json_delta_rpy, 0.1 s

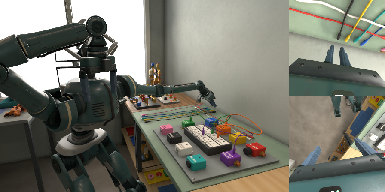R 300 -189 367, 0 0 -100, 0 100 0, 110. L 456 776 64, 41 47 -78, -76 65 -1, 19. Base. Camera 750 -601 519, -54 80 -27, 83 55 -3

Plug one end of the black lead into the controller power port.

{"left": {"position": {"x": 0.4, "y": -1.1, "z": -9.5}, "rotation": {"roll": 2.3, "pitch": -1.4, "yaw": -0.1}}}
